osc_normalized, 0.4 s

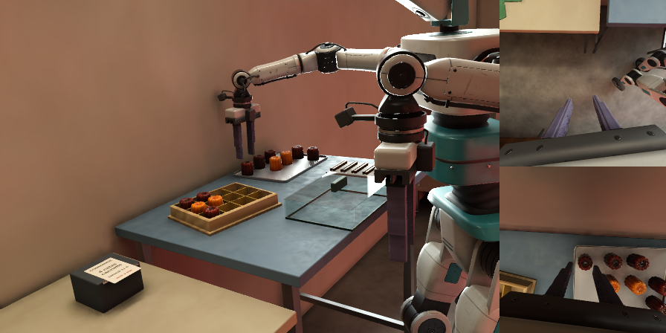R 567 -485 86, 4 -4 -100, -71 -70 0, 49. L 363 490 169, 0 0 -100, -51 -86 0, 50. Base. Camera 597 1148 508, -2 -96 -28, -99 5 -10

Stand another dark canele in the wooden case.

[-0.020, -0.062, -0.067, 0.003, -0.006, -0.039, 0.23, 0.000, 0.000, 0.000, 0.000, 0.000, 0.000, 0.22, 0.000, 0.000, 0.000]
